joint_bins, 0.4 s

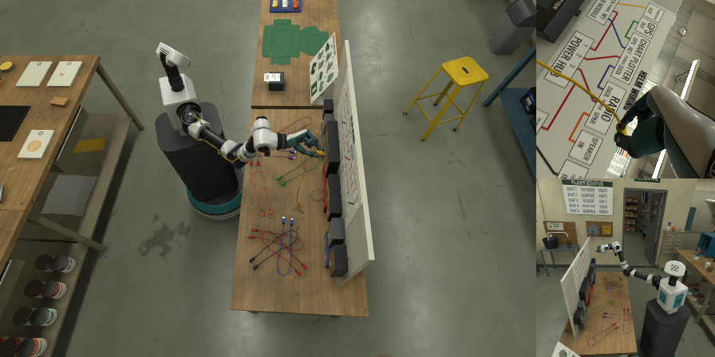R joints 82 57 78 45 -83 -87, 499 -676 608, 62 -74 -26, 77 64 0, 4, tips 16 32 124, 16 59 126, 7 45 63, -10 43 55, -22 42 50. Torso joints 324. Base. Camera 172 -1221 1562, 10 46 -88, 95 -30 -5

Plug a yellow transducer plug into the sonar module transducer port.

113 137 136 138 136 136 0 128 128 128 128 128 128 128 128 128 128 128 128 128 128 128 128 128 128 128
